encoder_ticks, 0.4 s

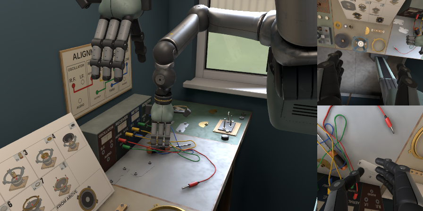R joints 97 22 -110 111 -71 -3 69, 459 -72 136, 5 1 -100, -31 95 0, 26, tips 0 -23 145, 23 21 147, 0 21 146, -23 21 146. L joints -10 141 40 118 -78 54 -122, 402 273 494, 0 0 -100, 0 -100 0, 126, tips 0 76 145, 23 -74 147, 0 -74 147, -23 -74 147. Torso joints 843. Base. Camera 139 767 622, 34 -87 -37, -93 -36 0
3146,2304,802,3309,1239,2012,2834,26,0,-23,145,23,21,147,0,21,146,-23,21,146,1935,3658,2508,3387,1162,2659,660,126,0,76,145,23,-74,147,0,-74,147,-23,-74,147,843,0,0,2048

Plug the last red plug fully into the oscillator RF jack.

3108,2259,770,3440,1253,1941,2743,27,0,-23,145,23,21,147,0,21,147,-23,22,146,1935,3659,2508,3385,1161,2660,658,126,0,76,145,23,-74,147,0,-74,147,-23,-74,147,842,0,0,2048
